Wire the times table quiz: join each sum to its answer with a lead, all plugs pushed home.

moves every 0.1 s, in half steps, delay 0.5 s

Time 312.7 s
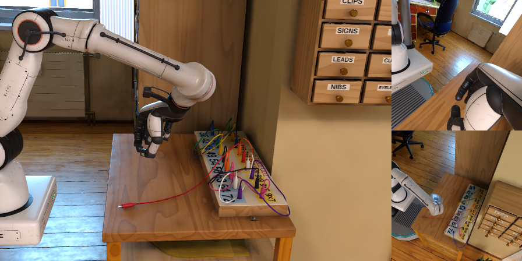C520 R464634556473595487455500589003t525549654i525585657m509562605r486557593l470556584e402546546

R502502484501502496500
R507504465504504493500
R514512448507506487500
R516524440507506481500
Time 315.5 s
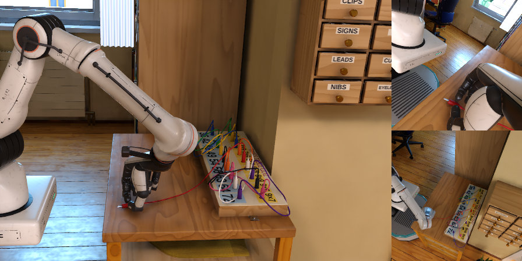C520 R461662536480598491459500591003t525549654i525585657m509562605r486557593l470556584e407549538

Rt501506496i501493495m500499495r500500496l501500496
R498500499t501510495i501491495
Rt501509496m500500495r500500496l501501496
R498500499t501509496m500500495r500500496l501501496
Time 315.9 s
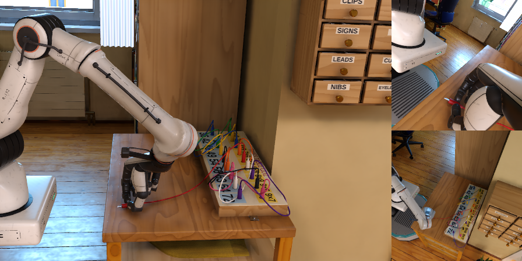C520 R461662535480598491459500591000t525553655i526581657m509562606r486557593l470556584e407549538

Ri502491496r500500496
Rm500500496r500501496l500501497
Rm500500496r500501496l500501497
hold
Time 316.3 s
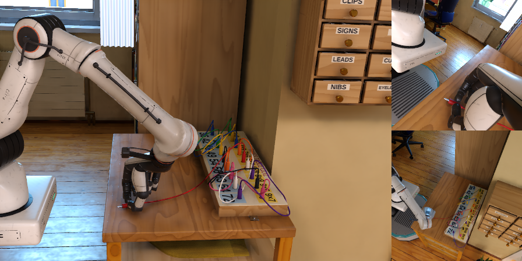C520 R461663536480598491459500591000t525553654i526579656m509562601r486557590l470556581e407549538

R498502499t501509496m500500496r499501496l500501497
hold
Rm500501497r499502498l500501498
hold
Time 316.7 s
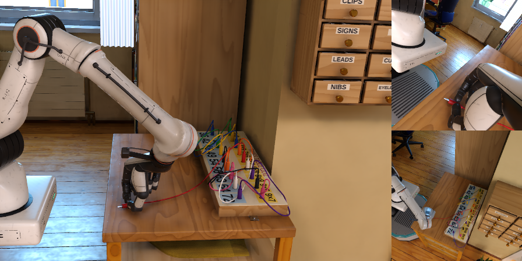C520 R461663536480598491459500591000t525553654i527579656m509562596r486557585l470557577e407549538

Rm500502498r500502499l500501499
R500498500t501511496i501490495r500502499
R500482500t501512495i501489494
R501462504502502499500t501513495i502488494
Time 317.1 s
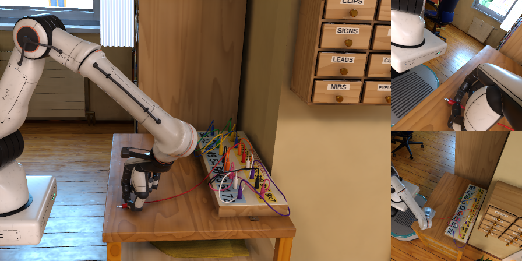C520 R461663536480598491459501591000t525553653i527578656m509562591r486558581l469558574e407549538

R510440517503504497500i503487493
R523428533502508494500
R531426547502510492500
R537426557504514491500
R538426560505518487500
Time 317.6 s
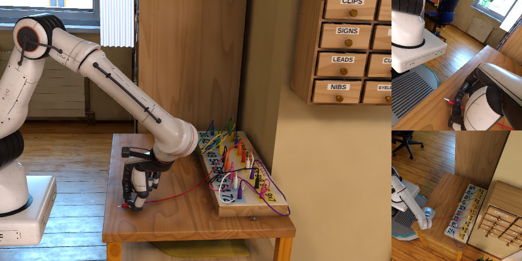C520 R461661536480598491459500591000t525554654i526579656m509564589r486561580l469560572e406549538

R538424560507522481500
R536428561506524477500
R535430563507528475500
R538442568506532470500
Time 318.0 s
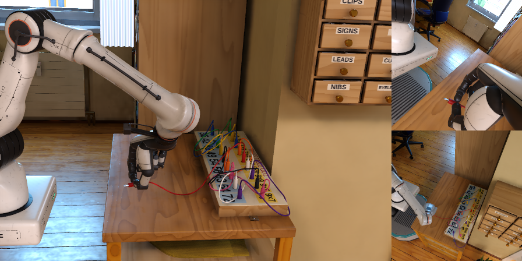C520 R466647542484599493464501593000t525555654i528579657m509564589r486561580l469560572e400546541

R542456571505536466500
R543470575503538464500
R543480575501538463500
R535490563498532468500
